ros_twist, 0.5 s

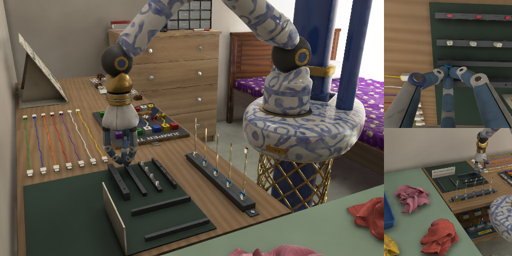R 488 -280 38, 0 0 -100, 87 50 0, 1, tips 0 -8 148, 7 7 148, -7 4 146. Camera 1073 298 430, -79 -50 -36, -54 84 1

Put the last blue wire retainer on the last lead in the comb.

twist: {linear: {x: -0.012, y: 0.010, z: 0.013}, angular: {x: 0.00, y: 0.00, z: 0.02}}
gripper: {position: 0.000}
thumb: {thumb_x: 0.000, thumb_y: 0.000, thumb_z: 0.000}
index: {index_x: 0.000, index_y: 0.000, index_z: 0.000}
middle: {middle_x: 0.000, middle_y: 0.000, middle_z: 0.000}
